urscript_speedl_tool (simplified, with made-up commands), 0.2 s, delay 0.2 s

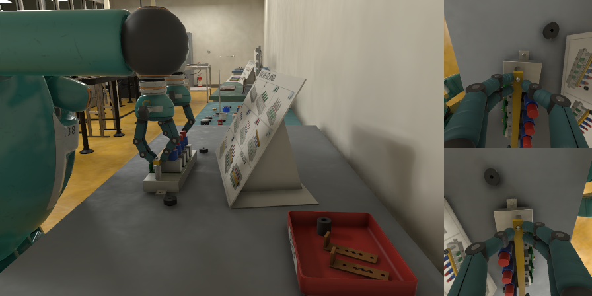R -156 234 786, 0 100 1, -100 0 9, 10, tips 0 -14 145, 12 14 146, -12 14 147. L -137 234 1002, 0 100 -1, 100 -1 -9, 10, tips 0 14 145, 12 -14 146, -12 -14 146. Base. Camera 317, 0 27 96, 100 2 0

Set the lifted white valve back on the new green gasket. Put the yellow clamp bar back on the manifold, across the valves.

right: speedl(in_tool([0.000, 0.000, 0.003, 0.00, 0.00, 0.00]), a=5)
right: rq_move(255)
right: set_thumb([0.000, 0.000, 0.000])
right: set_index([0.000, 0.000, 0.000])
right: set_middle([0.000, 0.000, 0.000])
left: speedl(in_tool([0.000, 0.000, 0.002, 0.00, 0.00, 0.00]), a=5)
left: rq_move(255)
left: set_thumb([0.000, 0.010, 0.006])
left: set_index([0.000, 0.000, 0.000])
left: set_middle([0.000, 0.000, 0.000])
set_base([0.000, 0.000, 0.00])
